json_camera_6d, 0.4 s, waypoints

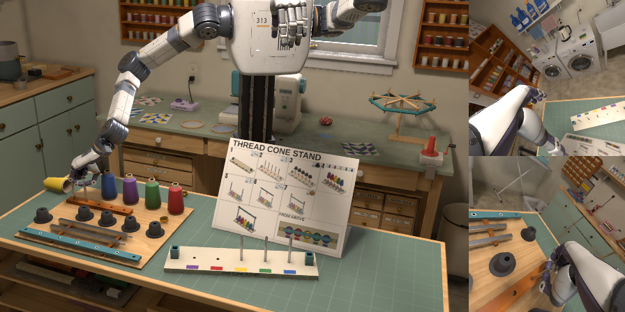R -515 105 1624, -8 92 39, -98 0 -19, 0, tips 18 36 106, 19 55 108, 6 44 68, -10 40 61, -21 39 55. L 116 -300 1201, -2 92 40, -17 -40 90, 96, tips 15 12 123, 21 -106 124, 4 -106 125, -13 -107 122, -28 -104 102. Base. Camera 840, 2 -92 -40
{"right": {"position": [-0.515, 0.105, 1.624], "rotation": [0.172, 0.399, -0.901, -0.982, -0.002, -0.188], "gripper": 0.000, "thumb": [0.018, 0.036, 0.106], "index": [0.019, 0.055, 0.108], "middle": [0.006, 0.044, 0.068], "ring": [-0.010, 0.040, 0.061], "little": [-0.021, 0.039, 0.055]}, "left": {"position": [0.116, -0.300, 1.201], "rotation": [-0.985, 0.050, -0.166, -0.172, -0.400, 0.900], "gripper": 0.096, "thumb": [0.015, 0.012, 0.123], "index": [0.021, -0.106, 0.124], "middle": [0.004, -0.106, 0.125], "ring": [-0.013, -0.107, 0.122], "little": [-0.028, -0.104, 0.102]}, "base": [0.000, 0.000, 0.000]}

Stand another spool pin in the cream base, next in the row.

{"right": {"position": [-0.506, 0.078, 1.606], "rotation": [0.202, 0.396, -0.896, -0.976, 0.010, -0.216], "gripper": 0.000, "thumb": [0.018, 0.039, 0.105], "index": [0.019, 0.051, 0.106], "middle": [0.006, 0.044, 0.065], "ring": [-0.010, 0.040, 0.059], "little": [-0.021, 0.040, 0.053]}, "left": {"position": [0.116, -0.300, 1.201], "rotation": [-0.985, 0.050, -0.165, -0.171, -0.400, 0.900], "gripper": 0.096, "thumb": [0.015, 0.012, 0.123], "index": [0.021, -0.106, 0.124], "middle": [0.004, -0.106, 0.125], "ring": [-0.013, -0.107, 0.122], "little": [-0.028, -0.104, 0.102]}, "base": [0.000, 0.000, 0.000]}
